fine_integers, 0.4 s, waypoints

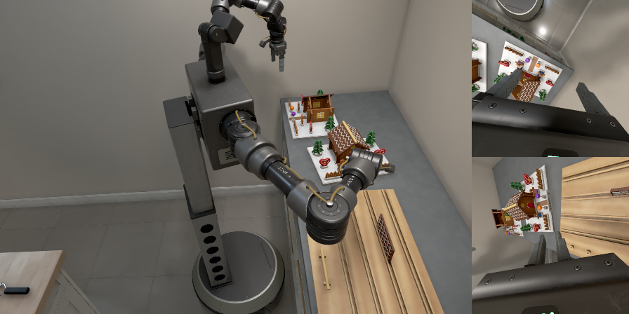R 460 -332 266, 32 56 -77, -2 -80 -59, 19. L 443 453 333, 0 0 -100, 0 100 0, 110. Base. Camera -114 -1084 1189, 13 73 -67, 96 -26 -10
45974,-33159,26627,-24801,1645,-3982,1936,44303,45302,33260,1,-31410,-4,11000,0,0,0

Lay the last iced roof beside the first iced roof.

45945,-33147,26633,-24803,1643,-3984,1936,44269,45300,33273,0,-31423,-6,11000,1,0,-2401
